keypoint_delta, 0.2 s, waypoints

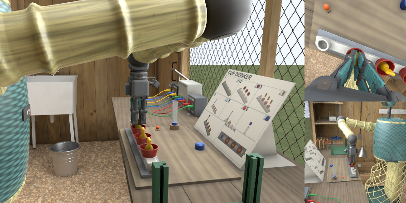R -47 273 945, 0 100 0, 28 1 -96, 7. Base. Camera 374, 0 21 98, 100 -1 0

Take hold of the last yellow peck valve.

R502500499511500492489500504 B500500500
